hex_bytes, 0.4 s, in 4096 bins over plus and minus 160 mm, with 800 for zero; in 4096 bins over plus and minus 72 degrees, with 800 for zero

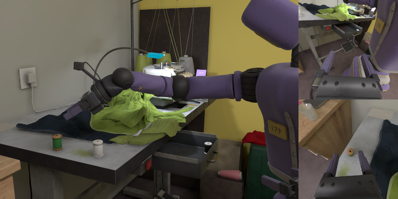R -226 215 793, -84 53 -11, -13 0 99, 50. L 280 292 558, -33 17 93, 94 -5 35, 68. Camera 447, 0 22 98, 100 0 0

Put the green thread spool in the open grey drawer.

6D282EA3980080080043C800800800800800800000
